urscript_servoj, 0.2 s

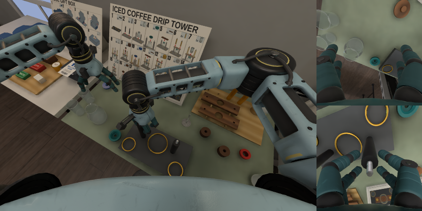R joints 87 8 -95 108 -94 86 -126, 322 57 874, 0 -1 -100, 69 72 -1, 32, tips 19 -24 131, 19 24 131, -19 23 131, -19 -23 131. L joints 88 57 -83 107 -90 95 -41, 463 242 941, 0 0 -100, 0 -100 0, 112, tips 19 66 131, 19 -66 131, -19 -66 131, -19 66 131. Torso joints 650. Base. Head 0 58. Camera 123 2 1335, 53 0 -85, 0 -100 0
servoj([1.5210, 0.1399, -1.6618, 1.8808, -1.6475, 1.4966, -2.2053]) # right
rq_move(183) # right
set_thumb([0.019, -0.024, 0.131]) # right
set_index([0.019, 0.024, 0.131]) # right
set_middle([-0.019, 0.023, 0.131]) # right
set_ring([-0.019, -0.023, 0.131]) # right
servoj([1.5298, 0.9997, -1.4457, 1.8625, -1.5678, 1.6645, -0.7093]) # left
rq_move(0) # left
set_thumb([0.019, 0.066, 0.131]) # left
set_index([0.019, -0.066, 0.131]) # left
set_middle([-0.019, -0.066, 0.131]) # left
set_ring([-0.019, 0.066, 0.131]) # left
set_torso([0.650])
set_base([0.000, 0.000, 0.0000])
set_head([0.0014, 1.0117])

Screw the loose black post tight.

servoj([1.5227, 0.1384, -1.6629, 1.8799, -1.6501, 1.4944, -2.2395]) # right
rq_move(182) # right
set_base([0.000, 0.000, 0.0001])
set_head([-0.0009, 1.0097])
